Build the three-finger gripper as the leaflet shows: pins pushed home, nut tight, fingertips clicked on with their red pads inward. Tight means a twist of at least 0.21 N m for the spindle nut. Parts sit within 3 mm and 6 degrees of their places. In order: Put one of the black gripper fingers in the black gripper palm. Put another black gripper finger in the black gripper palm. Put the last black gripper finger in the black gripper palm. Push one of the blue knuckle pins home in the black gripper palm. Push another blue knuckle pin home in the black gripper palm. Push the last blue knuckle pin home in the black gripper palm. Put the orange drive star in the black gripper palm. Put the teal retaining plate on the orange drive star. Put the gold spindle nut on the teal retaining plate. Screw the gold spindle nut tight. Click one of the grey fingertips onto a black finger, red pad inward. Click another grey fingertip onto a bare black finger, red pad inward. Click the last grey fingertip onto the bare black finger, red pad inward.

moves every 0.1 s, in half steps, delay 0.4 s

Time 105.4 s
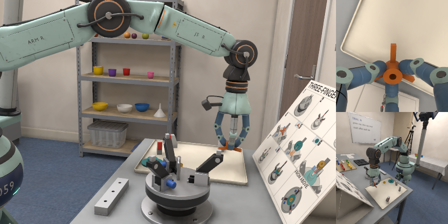C514 R548569455500600501513499599018t500483646i516509646m486508646e465488448

R432462406501476502500
R425466411501476502500
R419470418499474503500
R415476424499474503500
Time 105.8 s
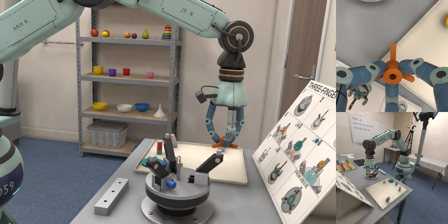C514 R538559433500600501494499600018t500483646i516509646m486508646e457472436

R425492439501478502500
R440508455500484500500
R465516475498492501500
R486518491499496503500
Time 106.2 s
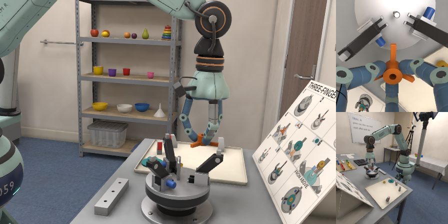C514 R521552414499600501475499597018t500483646i516509646m486508646e444458428

R497512499i480487487m519491489
hold
hold
hold
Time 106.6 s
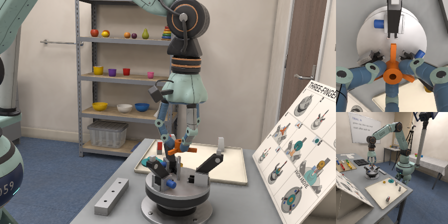C514 R510553405500600501465499594018t500483646i516509646m486508646e436451425

R502504499497502499500
R502506499
R500508500
R500510500
R500512500
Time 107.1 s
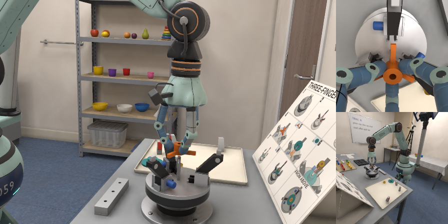C514 R510555405499600501464498593018t500483646i516508646m486508646e436452425

R500512500
R500512500
R500510500i479489486
R500510500
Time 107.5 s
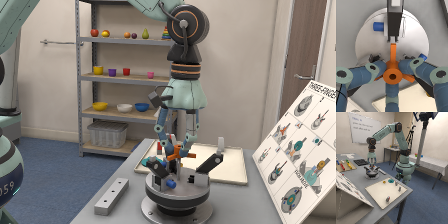C514 R510556405499600500465500594018t500483646i516508646m486508646e437452425

R500510500
R500512500
R500512500i480488488
R500512500
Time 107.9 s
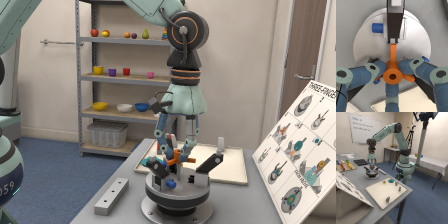C514 R510559405499600500465500594018t500483646i516508646m486508646e438453425

R500512500
R500510500
R500510500
R500512500
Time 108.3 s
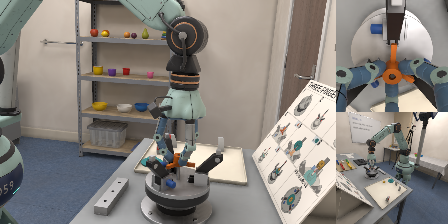C514 R510561405499600500465500594018t500483646i515509646m486508646e439454425

R500512500
R500512500
R500512500
R500512500
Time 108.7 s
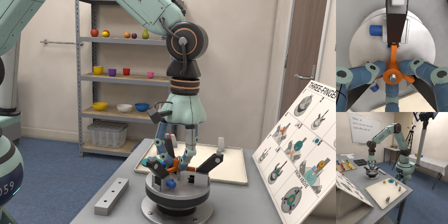C514 R510564405499600500465500594018t500483646i516509646m486508646e440455424

R500510500
R500510500
R500512500
R500512500
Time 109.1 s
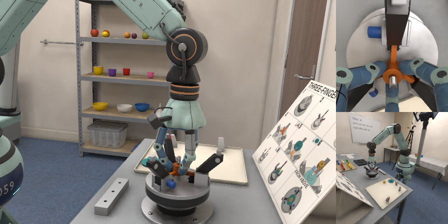C514 R510566405499600500465500594018t500483646i516509646m486508646e441456424

R500510500
hold
hold
Rt500511495i484491492m514492493
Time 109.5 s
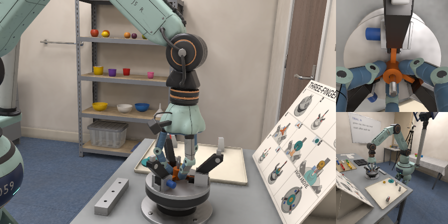C514 R510569405499600500465500594018t500483646i516509646m486508646e442457424

Rt500504499i494497498m505497498
Rt500499500i501500500m499501500
Rt500497500i503501500m498502500
Rt500495500i504502500m496503500
Rt500492500i506504500m493504500
hold
Rt500496500i502502500
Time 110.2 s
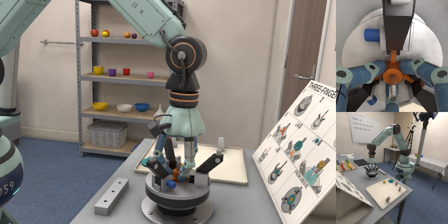C514 R510570405499600500465500594021t500482647i517510647m485509647e442457424

Rt500499500
hold
hold
R500492500
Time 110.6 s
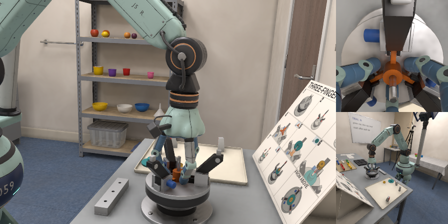C514 R510570405499600500465500594035t500474647i523513646m479513646e442457424

R500480500
R501460502
R499440509500498500500
R494424524500490500500
R489418543500482500500
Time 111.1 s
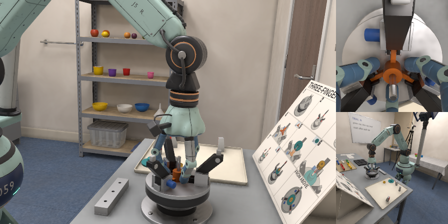C514 R510570405499600500465500594036t500474647i522513646m477513647e442457424

R482424565500474500500
R476436582500464500500t500495500i505502500m496502500
R474458594501460502500
R472482599501458502500i504502500
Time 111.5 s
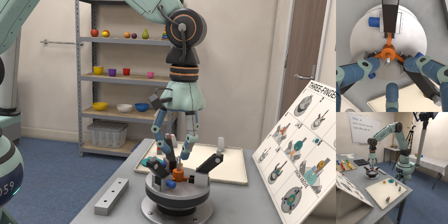C514 R509557407500600500462500593036t500474647i522513646m477513647e437452426

R472510601503456501500m498501500
R474534598502458499500
R475556591502460499500
R479570583503464501500
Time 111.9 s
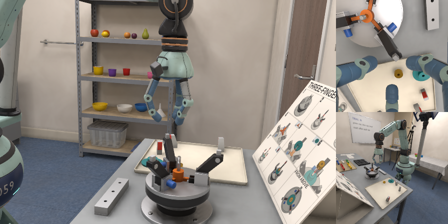C514 R504543427500600499437501578044t500470647i526515646m474515647e427444433

R481582574503468501500
R482588565502472499500
R484590553502478499500
R488586541502484499500
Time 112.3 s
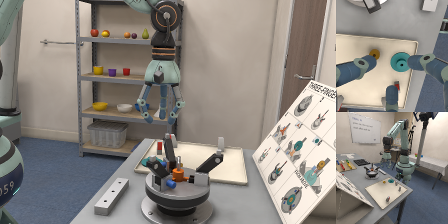C514 R498550446500600499418501557046t500469647i527515646m473515647e424442440

R492566524502490499500
R496540512
R500518504499498498500
hold
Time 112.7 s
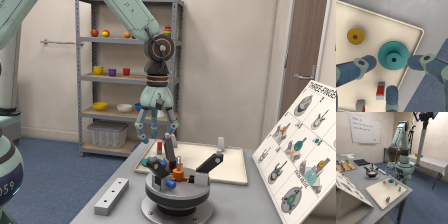C514 R494571461500600500407500537046t500469647i527515646m473515647e432448445

hold
hold
R497508499502500499500
R496516500
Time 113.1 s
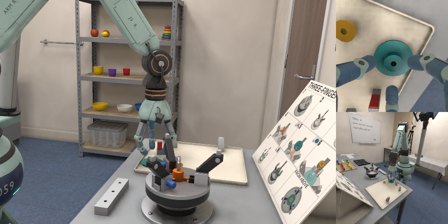C514 R493579464500600500406501534046t500469647i527515646m473515647e438452448

R498524501
R498528501
R498524501
R500516500
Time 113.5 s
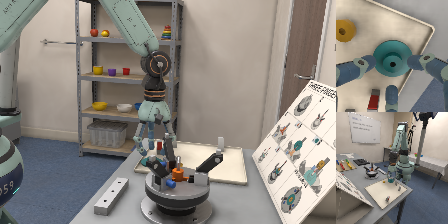C514 R493580464501600500406501534046t500469647i527515646m473515647e438452448

hold
R500502500
Rt500505500i496498500m504497500
hold
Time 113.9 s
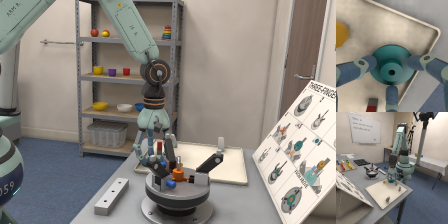C514 R493586464501600500406501534046t500469647i527515646m473515647e441454448

Rt500505500i496498500m504498500
Rt500505500i496498500m505498500
Rt500505500i496498500m505498500
Rt500505500i496498500m504497500
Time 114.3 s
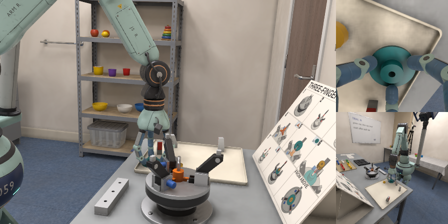C514 R493586464501600500406501534042t500471647i525515647m475514647e441455448

Rt500505500i496498500m504497500
Rt500505500i496498500m504497500
Rt500501500i499499500m501499500
Rt500506497i492495496m509495496
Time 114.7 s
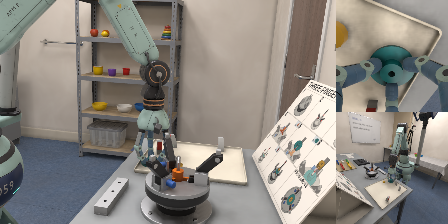C514 R493586464501600500406501534031t500477647i521512647m480512647e441455448

Rt500512493i484491491m516491491
Rt500517491i480488488m521488487
Rt500516492
Rt500515493m519489489
hold
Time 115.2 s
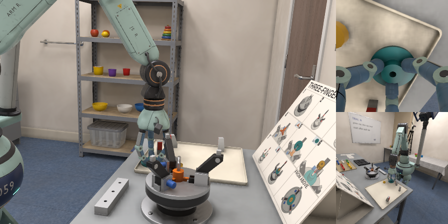C514 R493586464501600501406501534026t500480647i519511647m482510647e441455448

R500498500i480490489m518488489
R500494500
R499484498
R502464493501502502500
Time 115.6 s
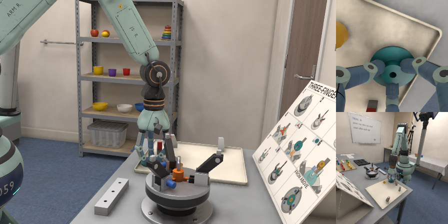C514 R493586464501600500406501534023t500481646i518510646m484510646e441455448

R505440485501506502500
R508420471500510500500
R511406457500514500500
R514402447500518500500
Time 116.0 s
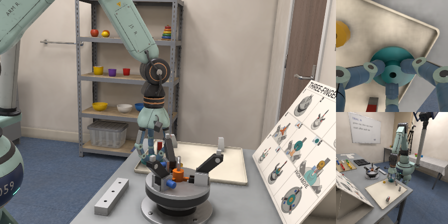C514 R493584463501600501406500534023t500481646i518510646m483510646e440454448

R517404440500522500500
R519410433501524502500
R522416425501526502500
R525428415498530501500
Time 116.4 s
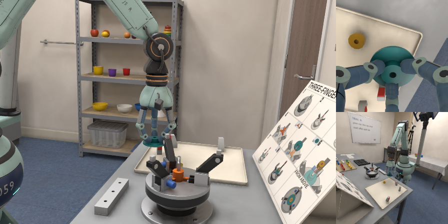C514 R495565456501600501409500542023t500481646i518510646m483510646e431447444

R527444408498534501500
R528464401498536501500
R529488397499536503500
R528518399501534502500
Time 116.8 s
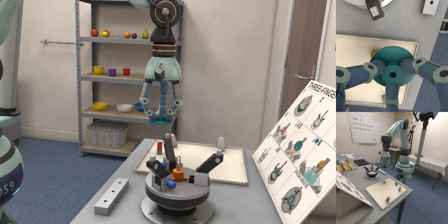C514 R499548443501600502417500556023t500481646i518510646m483510646e423442438

R527542408500532500500
R520558430497526499500
R514562452497518499500
R506548476
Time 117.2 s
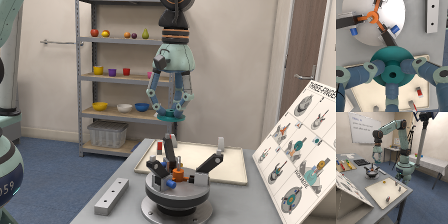C514 R506540419500600502438499578023t500481646i518510646m483510646e425443432

R502530493499502498500
R500514500
hold
hold
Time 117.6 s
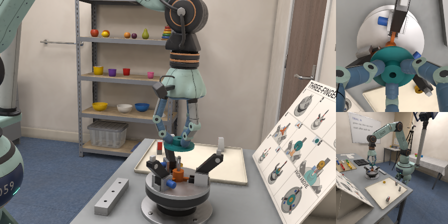C514 R510552405500600502452499588023t500481646i518510646m483510646e434450426

hold
R500500500498500501500
R500502500
R501506502497502499500
R500510500
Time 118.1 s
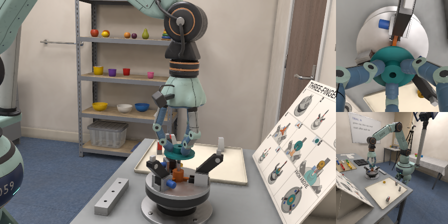C514 R510555405501600501452499588023t500481646i518510646m483510646e436451425

R500510500500500500500
R500512500
R500512500
R498512501
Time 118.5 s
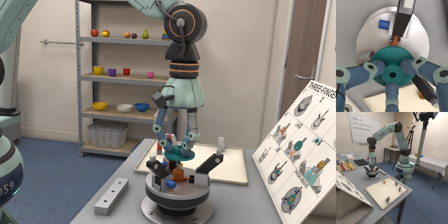C514 R510556405501600500453501588023t500481646i518510646m483510646e436451425

R498510501
R500510500
R500512500
R500512500
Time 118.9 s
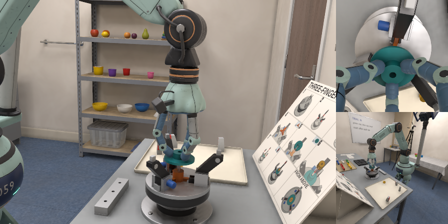C514 R510558405501600500453500588023t500481646i518510646m483510646e437452425

R500510500
R500510500
R500512500
R500512500
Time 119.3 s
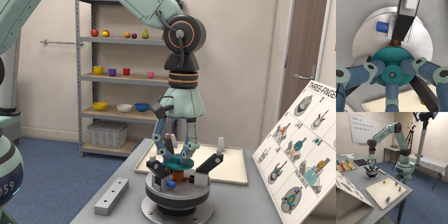C514 R510561405501600500453500588023t500481646i518510646m483510646e438453425

R500512500
R500510500i481489489
hold
R500500500
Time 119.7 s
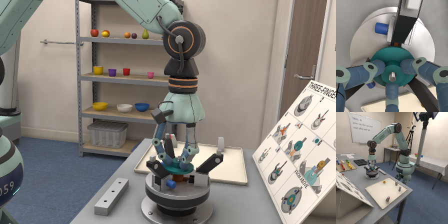C514 R510563405501600500453500588023t500481646i518510646m483510646e438454425

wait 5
Rt500510496i488493494m512492494
Rt500502499i497498499m503498499
Rt500499500i501501500m499501500
Rt500497500i503502500m497502500
Rt500493500i505503500m494503500
Rt500492500i507504500m493504500
Rm492504500
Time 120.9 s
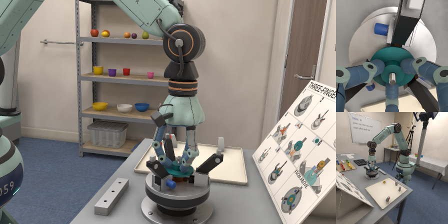C514 R510564405501600500453500588025t500480646i519510646m483510646e439454424

Rm493504500
Ri503502501m495503501
Rm496502501
Rt500503499i497499499m503498499
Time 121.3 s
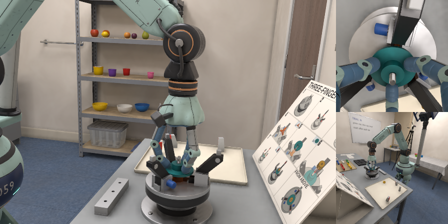C514 R510564405501600500453500588035t500474646i523513646m478513646e439454424

Rt500508498i490494497m511494497
Rt500513496i484491494m517490494
R500498500t500497501i502501501m500500501
R500488500i507504503
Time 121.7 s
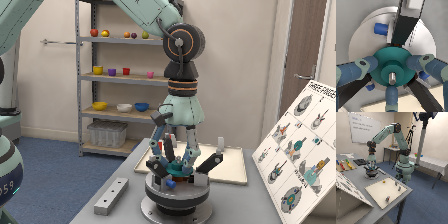C514 R510564405501600500453500588045t500471646i526515646m472516646e439454424

R501472502t500491502i509505503m492505503
R500450506t500497501i504502502m496503502
R502434521500498500500i501501500m498501500
R502432551500494500500
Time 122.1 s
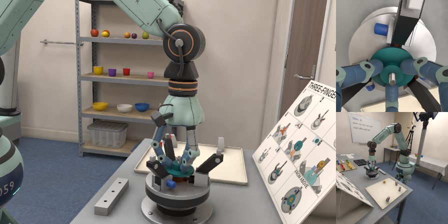C514 R510564405501600500453500588030t500476645i520511645m480511645e439454424

R502444578500490500500t500498500i501501500m499501500
R504474599500486500500t500498500
R506506609501486502500
R507538607501488502500m499500500
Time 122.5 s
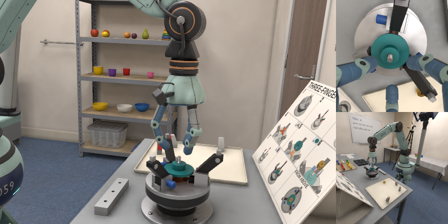C514 R510552408501600500452501588043t500471647i526515647m475515647e435451426

R506562598503488501500
R504578588502488499500
R502590578502490499500
R504596565502492499500
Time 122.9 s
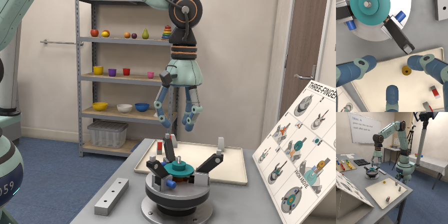C514 R511549430501600500443501582046t500469647i527516647m474516647e432447434

R502590549502494499500
R501566530
R501540513
R501516504
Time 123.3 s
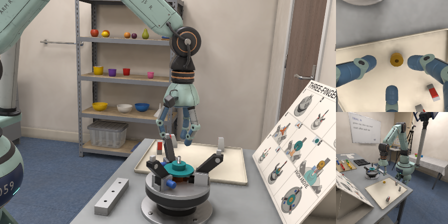C514 R511567449500600500437500578046t500469647i527516647m473515647e439453441

hold
hold
R500508500500498500500
R498518501
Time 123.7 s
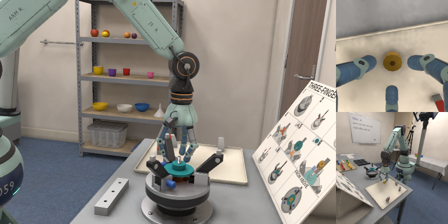C514 R512579455500600500435500576046t500469647i527516647m473515647e447460444

R500526500
R500528500
R500524500
R500516500
R500508500
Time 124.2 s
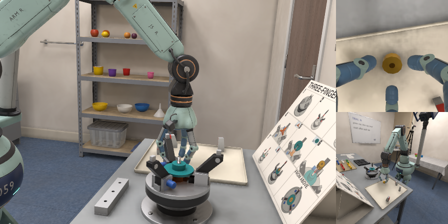C514 R512582455500600501435500576046t500469647i527516647m473515647e448461444

hold
hold
Rt500505500i495497500m505498500
hold
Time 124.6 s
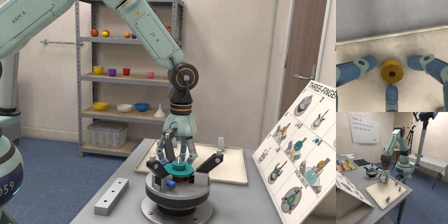C514 R512586455500600501435500576046t500469647i527516647m473515647e450463445

Rt500505500i495497500m505497500
Rt500505500i495497500m505497500
Rt500505500i495497500m504497500
Rt500505500i495497500m505497500
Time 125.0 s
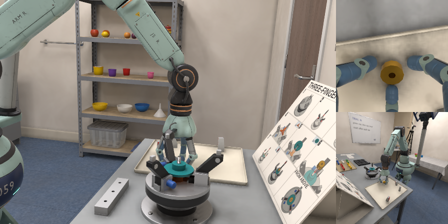C514 R512587455501600501435500576042t500471647i525515647m475515647e450464445

Rt500505500i495497500m505497500
Rt500501500i499499500m505497500
Rt500506497i492495496m507496496
Rt500512494i484491491m515492491
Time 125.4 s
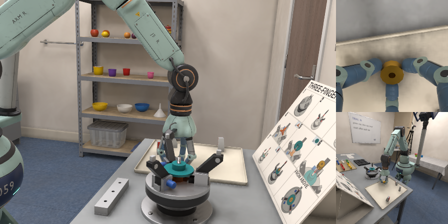C514 R512587455501600501435500576029t500477647i519511647m480511647e450464445

Ri484491491
Rm513492493
hold
hold
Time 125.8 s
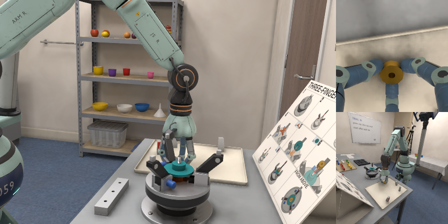C514 R512587455501600501435500576025t500479647i518510647m483510647e450464445

R500494500
R499482498
R500458494
R499434485
R498414473500498500500t500512495i484491492m514491493
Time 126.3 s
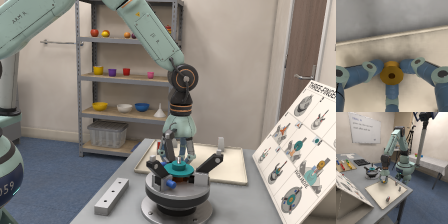C514 R512587455501600501435500576024t500480646i517510647m483510646e450464445

R497398460498496501500t500514494i482490490m516490491
R498392449498496501500t500515493i480489489m517489490
R497396443500494500500t500516492i479489488m518489489
R497404432500494500500
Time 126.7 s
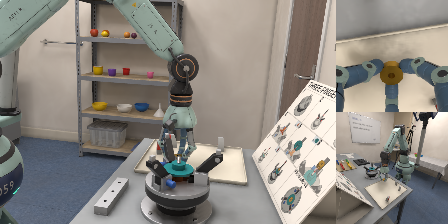C514 R511578453501600501435500576024t500480646i517510647m483510646e446459444

R497412420500494500500m519489489
R497430409498492501500
R493456400498492501500
R495496399497492499500
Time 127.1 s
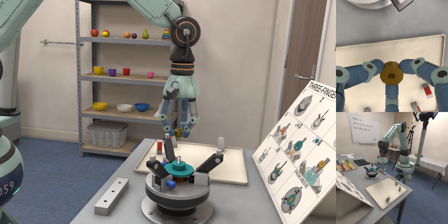C514 R511556443501600500432501573023t500480646i517510646m483510646e435449439

R497530403499492498500
R498556422500494500500
R497566448498496501500
R499552475
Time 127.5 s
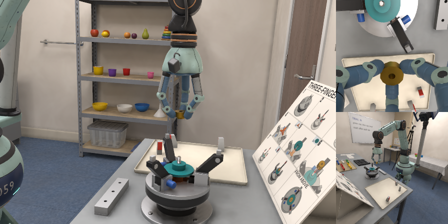C514 R510541423502600500428501570023t500480646i517510646m483510646e429445433

R499532492
R497514499
hold
hold
